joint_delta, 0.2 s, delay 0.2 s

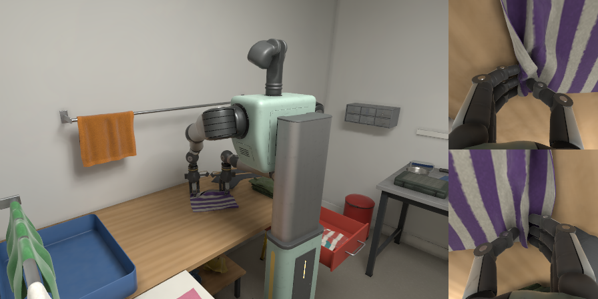R joints 13 -4 -16 83 5 -94 31, 540 -108 798, 4 2 -100, 94 -35 3, 16, tips 0 -16 144, 23 18 147, 0 18 147, -23 17 146. L joints 74 -8 -130 29 -57 25 113, 626 59 798, -4 -2 -100, -89 45 3, 11, tips 0 14 143, 23 -15 146, 0 -15 146, -23 -15 145. Torso joints 835. Base. Camera -720 741 1550, 79 -53 -30, -55 -83 1

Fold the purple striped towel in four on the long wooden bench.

R494500498504501501501484t500515494i500490497m500490497r500491497 L504511513521497486501489t500487494i500509497m500509497r500509497 B500500500
